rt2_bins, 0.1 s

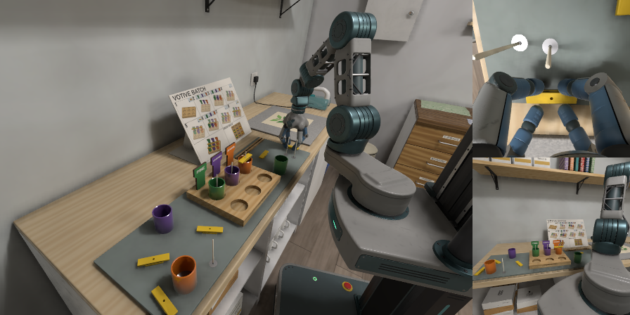R 299 -403 32, 0 1 -100, 46 -89 -1, 34, tips 0 -26 157, 26 0 158, 0 27 158, -29 0 157. Camera 357 580 520, 17 -84 -52, -97 -23 5

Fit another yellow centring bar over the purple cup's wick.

0 128 128 128 128 128 128 214 128 129 128 127 128 128 128 127 128 129 128 128
